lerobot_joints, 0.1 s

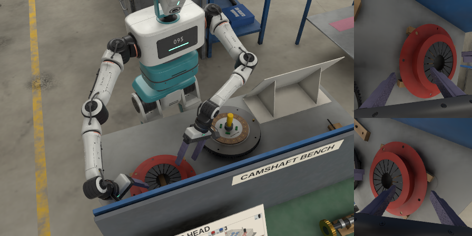R joints 75 46 -77 27 -70 96 -28, 527 -439 81, -8 50 -86, 13 -86 -50, 94. L joints 75 0 -88 70 -99 57 77, 489 -183 81, 8 -50 -86, 13 -86 50, 94. Torso joints 362. Base. Camera 1128 -548 1203, -58 30 -75, 51 86 -5
{"right_j1.pos": 75.0, "right_j2.pos": 45.7, "right_j3.pos": -77.4, "right_j4.pos": 27.0, "right_j5.pos": -69.8, "right_j6.pos": 96.1, "right_j7.pos": -28.5, "right_grip.pos": 74, "left_j1.pos": 75.1, "left_j2.pos": -0.2, "left_j3.pos": -88.2, "left_j4.pos": 70.1, "left_j5.pos": -98.6, "left_j6.pos": 57.1, "left_j7.pos": 77.1, "left_grip.pos": 73, "t1.pos": 361.9, "forward.pos": 0.0, "left.pos": 0.0, "turn_left.pos": 0.0}

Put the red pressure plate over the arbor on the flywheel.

{"right_j1.pos": 73.0, "right_j2.pos": 45.5, "right_j3.pos": -77.1, "right_j4.pos": 27.7, "right_j5.pos": -69.4, "right_j6.pos": 94.2, "right_j7.pos": -28.5, "right_grip.pos": 74, "left_j1.pos": 73.5, "left_j2.pos": -1.8, "left_j3.pos": -89.0, "left_j4.pos": 67.4, "left_j5.pos": -99.2, "left_j6.pos": 55.7, "left_j7.pos": 76.0, "left_grip.pos": 73, "t1.pos": 361.8, "forward.pos": -0.1, "left.pos": 0.0, "turn_left.pos": 0.0}
